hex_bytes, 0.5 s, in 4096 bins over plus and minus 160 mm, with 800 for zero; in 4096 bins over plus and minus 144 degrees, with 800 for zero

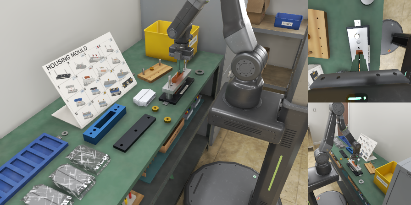R 118 657 1182, 0 100 1, 88 0 -47, 2. Base. Camera 761, -1 59 81, 100 2 0

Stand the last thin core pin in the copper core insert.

80280380A8027F9800D77800800800
